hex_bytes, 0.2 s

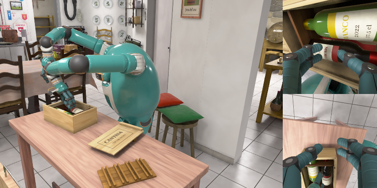R -563 403 1406, 0 100 2, 55 -1 83, 28, tips 0 -23 146, 12 22 146, -12 22 147. L -393 507 1228, 46 88 -16, -61 44 67, 29, tips 0 23 145, 12 -22 147, -12 -23 146. Base. Camera 1441, 1 33 95, 100 -3 0

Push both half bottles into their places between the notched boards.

800800800800800800C618008008008008008008008008007CE7AD7B7800800800B54800817809800800800800800800800800800
